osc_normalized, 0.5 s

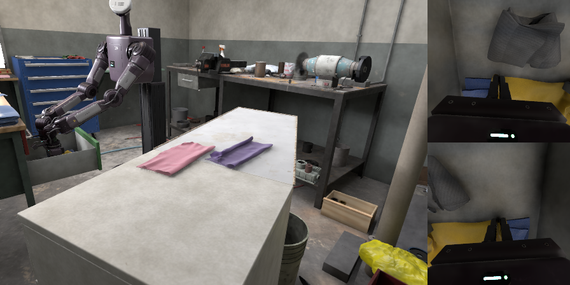R 543 -100 500, 0 0 -100, -6 -100 0, 9. L 554 68 500, 0 0 -100, -6 -100 0, 3. Base. Camera 915 1586 1160, -68 -65 -34, -70 71 4

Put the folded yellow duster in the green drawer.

[0.003, -0.033, -0.001, 0.000, 0.000, 0.000, 0.26, 0.006, 0.032, 0.000, 0.000, 0.004, 0.002, 0.27, 0.000, 0.000, 0.000]
